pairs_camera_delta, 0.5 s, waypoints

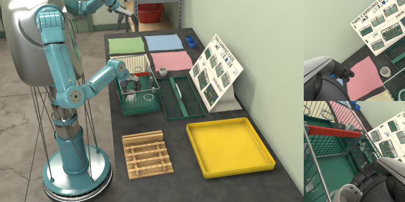R -111 -45 1612, -5 82 57, 74 -35 57, 44, tips 16 15 124, 21 75 126, 4 74 125. L -146 -427 1777, 0 80 60, -94 21 -26, 96, tips 15 12 123, 21 -106 124, 4 -106 125. Base. Camera 1855, -1 -80 -60

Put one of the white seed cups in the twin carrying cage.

R: position x=+0 y=+21 z=+16 rotation rx=+0.0 ry=+0.0 rz=+0.0 grip=-15 thumb thumb_x=+1 thumb_y=+12 thumb_z=-1 index index_x=+0 index_y=-8 index_z=-1 middle middle_x=+0 middle_y=-4 middle_z=-1
